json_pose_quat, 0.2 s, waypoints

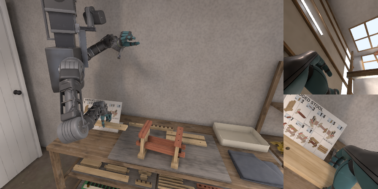R 220 -71 226, -1 0 -100, 55 84 -1, 53, tips 15 12 124, 24 80 126, 6 80 125, -10 43 55. L 391 -264 850, 69 -72 0, 64 61 -47, 22, tips 16 -21 124, 15 -72 125, 7 -43 74, -10 -40 66. Base. Camera 149 -1100 842, 31 89 -34, 95 -32 4
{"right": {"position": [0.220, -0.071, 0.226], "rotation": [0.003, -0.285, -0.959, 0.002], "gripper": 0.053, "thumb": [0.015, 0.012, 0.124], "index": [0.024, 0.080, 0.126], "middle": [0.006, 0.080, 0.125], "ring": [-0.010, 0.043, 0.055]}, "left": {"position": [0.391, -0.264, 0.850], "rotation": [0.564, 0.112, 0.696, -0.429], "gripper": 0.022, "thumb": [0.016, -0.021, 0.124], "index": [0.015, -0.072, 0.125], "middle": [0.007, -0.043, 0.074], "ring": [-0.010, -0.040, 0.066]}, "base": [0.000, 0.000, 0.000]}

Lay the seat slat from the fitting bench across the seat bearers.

{"right": {"position": [0.267, -0.085, 0.254], "rotation": [0.005, -0.292, -0.956, 0.003], "gripper": 0.038, "thumb": [0.016, 0.032, 0.122], "index": [0.023, 0.070, 0.125], "middle": [0.006, 0.069, 0.122]}, "left": {"position": [0.391, -0.264, 0.851], "rotation": [0.564, 0.112, 0.697, -0.429]}}
